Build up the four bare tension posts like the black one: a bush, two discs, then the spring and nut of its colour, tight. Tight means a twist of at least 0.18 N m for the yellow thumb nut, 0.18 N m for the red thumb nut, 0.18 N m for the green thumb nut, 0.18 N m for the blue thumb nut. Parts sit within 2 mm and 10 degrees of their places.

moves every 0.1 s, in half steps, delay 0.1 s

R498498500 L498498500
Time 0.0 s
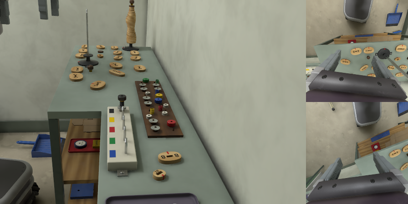C523 R381547500500600500512500599094e324451513 L404547567500600500511500599094e349456595

B501498500
B504494500
B507488499
B511481498
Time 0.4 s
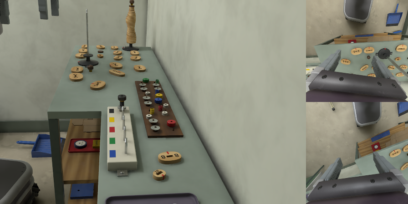C523 R382547498500600500512500599094e325451510 L405546565501600500511500599094e351456592

B515474498
B519468498
B522462498
B524457497
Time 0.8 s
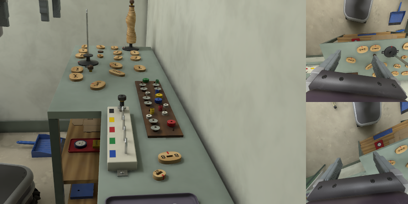C523 R388547484500600500513500599094e331451496 L411546550500600500512500599094e357456578

B527453497
B530448497
R500500498 B532445496
B534441496
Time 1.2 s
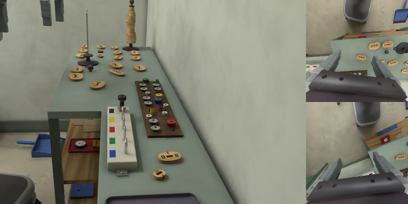C523 R395547464500600500514500599094e337451480 L419546530500600500513500599094e364456562

B535439496
B536437496
B537435496
B537435496
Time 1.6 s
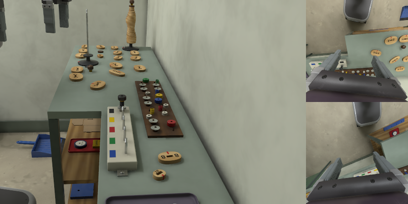C523 R407547431500600500515500599094e350451445 L432546497500600500514500599094e378456526

B537435495
B537435495
B536438496
B535440496
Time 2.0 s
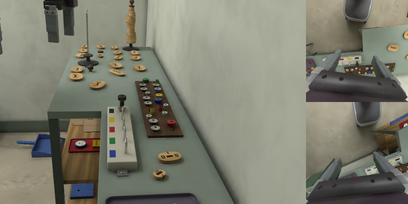C523 R418547401500600500516500599094e361451416 L443546466500600500515500599094e390456497

B533442496
B530446497
B529450497
B526455497
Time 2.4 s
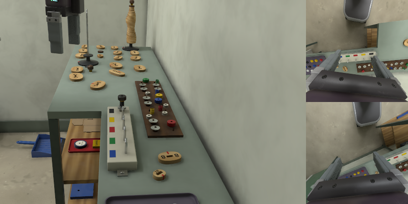C523 R426547375500600500517500599094e369451391 L452546440500600500516500599094e399456471

B524459497
B520465498
B517471498
B513477498
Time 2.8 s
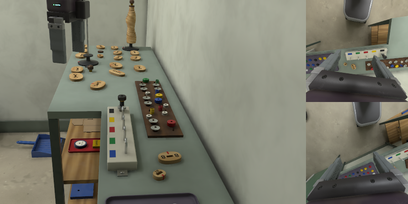C523 R432547358499600500518500598094e375451374 L458547423500600500517500599094e405456455

B510483499
B506490499
B503497500
B509503499
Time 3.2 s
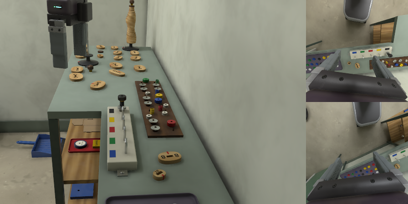C523 R434547353500600500518500598094e377451369 L460546417500600500517500599094e407456449

B523508497
B538513495
B548517494
B554519494
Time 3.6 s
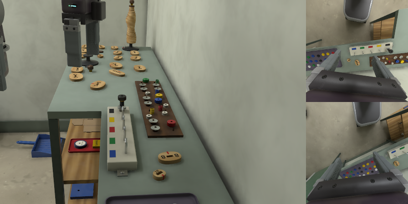C523 R447547354500600500519500598094e391451371 L474546419501600500518500598094e422456451

B553518494
B546516495
B534512496
B519507498
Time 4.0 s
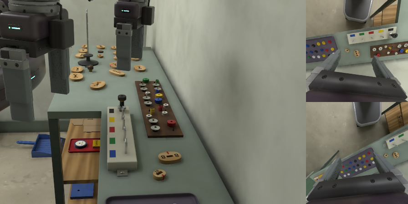C523 R468547356499600500521500598094e410451374 L496547421500600500520500598094e443456453

hold
hold
hold
hold
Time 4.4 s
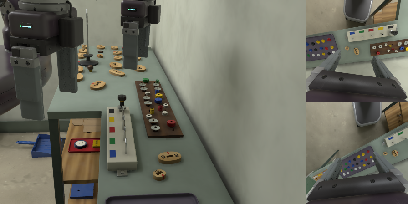C523 R467546356500600500521500598094e411451374 L495546421501600500520500598094e444456453

hold
hold
hold
hold
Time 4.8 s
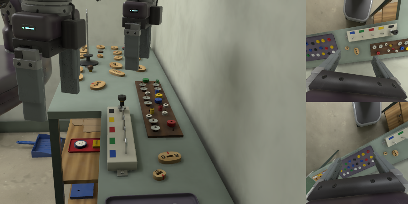C523 R468547356499600500521500598094e412451374 L497547421500600500520500598094e445456453

L502510520500506500500
L511524543500514500500
L520540567500516500500
L524550583500516500460
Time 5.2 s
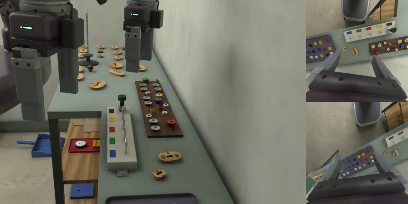C523 R468547356500600500521500598094e412451374 L499551428500600500527500596094e447457455

L526556593500516500460
L526558595500516500460
L526558595502516498476
L526558595502516498500
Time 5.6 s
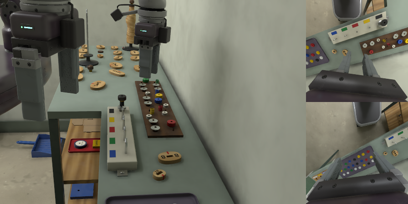C523 R468547356500600500521500598094e412451374 L504564447500600499538501592030e454460461

L528558594502516498500
L528558594502516500500
L528558592502516500500
L526558593502518498500
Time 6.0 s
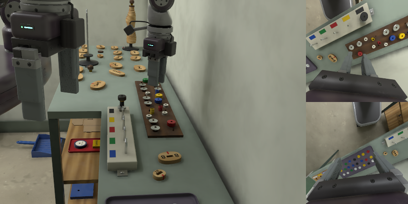C523 R468547356500600500521500598094e412451374 L510576467499600499549501587030e465467469

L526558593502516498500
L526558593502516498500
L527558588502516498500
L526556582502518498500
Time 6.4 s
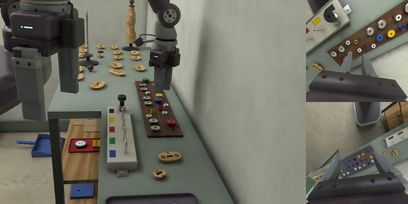C523 R468547357500600500521500598094e412451374 L516589486500600499559501581030e474476479

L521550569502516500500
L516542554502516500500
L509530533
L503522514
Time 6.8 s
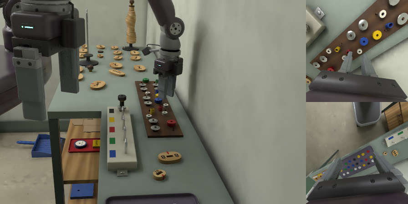C523 R468547357500600500521500598094e412451374 L519598497499600499567501574030e479485487

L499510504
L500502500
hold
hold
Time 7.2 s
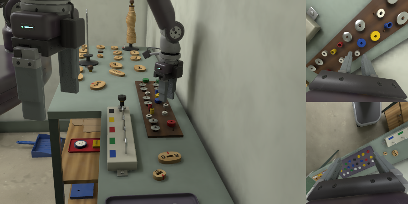C523 R468547357500600500521500598094e412451374 L520600498500600500567500574030e480486487

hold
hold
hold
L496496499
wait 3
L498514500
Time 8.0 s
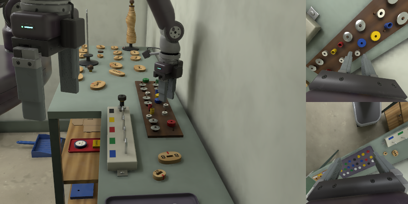C523 R468547357500600500521500598094e412451374 L519599498500600500567500574030e480486487

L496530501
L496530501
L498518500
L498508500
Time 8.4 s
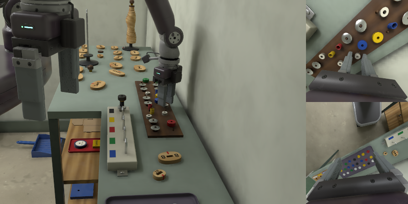C523 R468547357500600500521500598094e412451374 L519605498500600500567500574030e482490488

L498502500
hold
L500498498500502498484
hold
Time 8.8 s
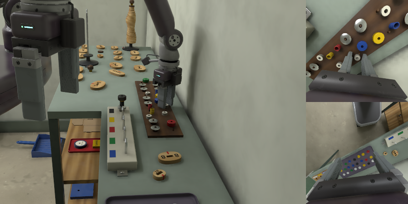C523 R468547357500600500521500598094e412451374 L519606498500600500567500574025e482490488

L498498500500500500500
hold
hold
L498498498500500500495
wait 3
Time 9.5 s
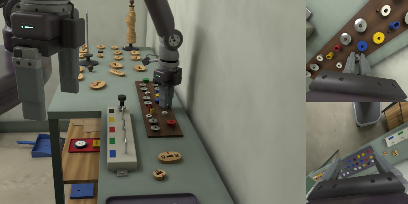C523 R468547357500600500521500598094e412451374 L519606498500600500567500574017e482490488

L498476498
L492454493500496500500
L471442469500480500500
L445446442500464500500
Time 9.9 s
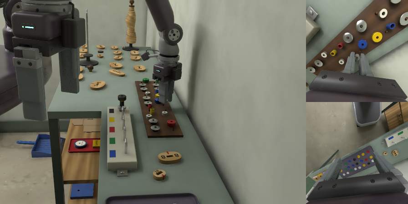C523 R468547357499600500521500598094e412451374 L517598496500600500563500578017e478484486

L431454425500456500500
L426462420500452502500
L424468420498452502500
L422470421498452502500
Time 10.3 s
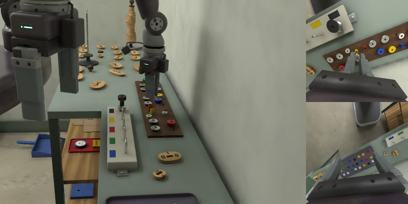C523 R468547356499600500521500598094e412451374 L503590479501600501534499594017e468472476

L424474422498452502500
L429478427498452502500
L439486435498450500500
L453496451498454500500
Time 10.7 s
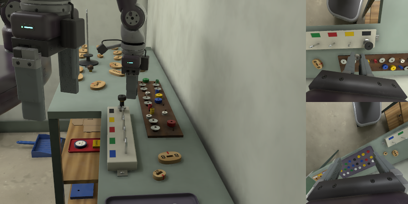C523 R468547356499600500521500598094e412451374 L489586464501600501499499600017e459465467

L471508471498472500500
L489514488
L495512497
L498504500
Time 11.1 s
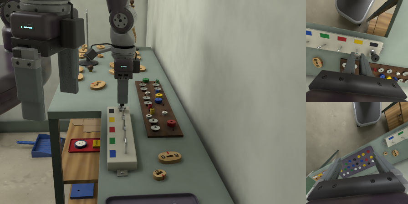C523 R468547356500600500521500598094e412451374 L485588460500600500487500599017e459466464

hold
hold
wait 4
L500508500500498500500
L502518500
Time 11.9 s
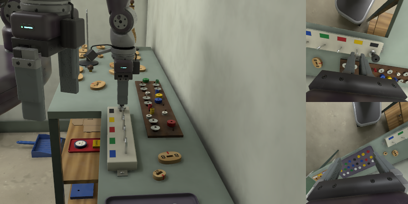C523 R468547356500600500521500598094e412451374 L485589460500600500487500599017e460466464

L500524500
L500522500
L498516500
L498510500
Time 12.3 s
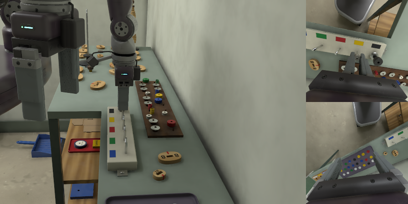C523 R468547356500600500521500598094e412451374 L485593460500600500486500599017e464470463

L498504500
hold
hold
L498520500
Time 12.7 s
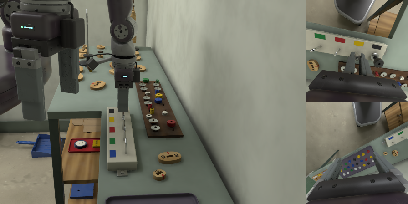C523 R468547356500600500521500598094e412451374 L485594460500600500486500599017e464470463

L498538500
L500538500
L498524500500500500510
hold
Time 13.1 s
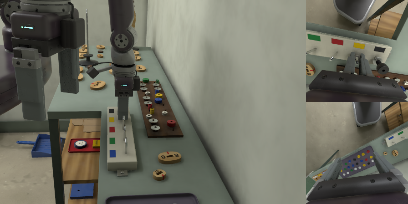C523 R468547356500600500521500598094e412451374 L486601460500600500486500599025e469476463

L498502500
hold
hold
hold
L498476500
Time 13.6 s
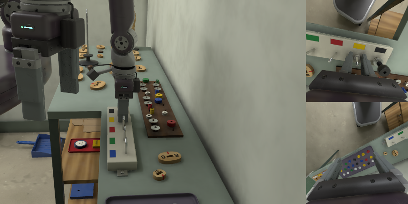C523 R468547356500600500521500598094e412451374 L486602460500600500486500599027e470476463

L498450502
L499422506500502500500
L501408516500504500508
L511410541500506500500
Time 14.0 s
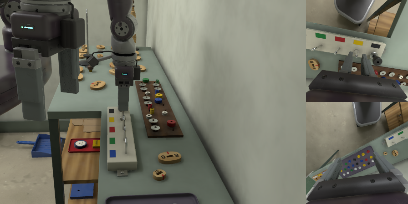C523 R468547356500600500521500598094e412451374 L486587462501600500488500599029e459466465

L520428567
L527450588500504502500
L529470600500506502500
L530486604502506500500
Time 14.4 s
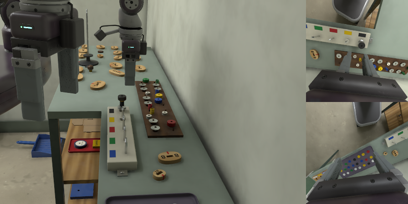C523 R468547356500600500521500598094e412451374 L491576478500600499491501600035e453461475

L533496607502506500500
L531506606
L531512606502504500500
L530518604502506500500
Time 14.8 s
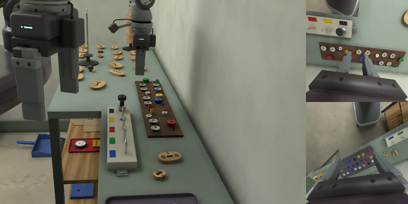C523 R468547357500600500521500598094e412451374 L497577500500600499494501600035e457464486

L530522604
L530526604502504500500
L530530602504506499500
L527536600504506499500
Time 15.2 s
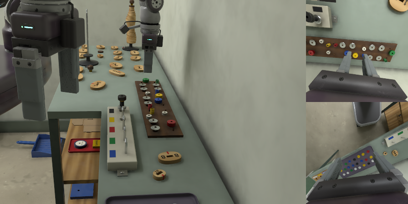C523 R468547357500600500521500598094e412451374 L503581519500600499497501600035e462471495

L527540597502506500500
L527546590502504498500
L523550581502504498500
L517550562502504500500
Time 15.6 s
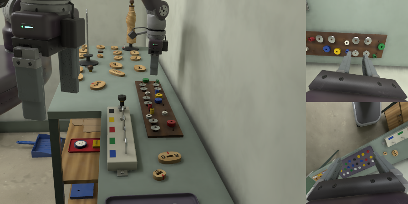C523 R468547357500600500521500598094e412451374 L509591540500600499501501600035e469486511

L511546543502506500500
L505538523
L500526508
L498512500
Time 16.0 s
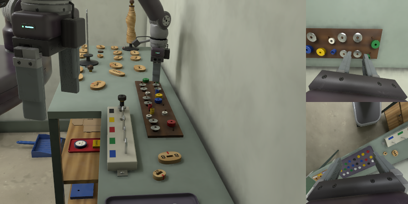C523 R468547357500600500521500598094e412451374 L511600547500600499504501600035e472494515

hold
hold
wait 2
L500502500
L502504500
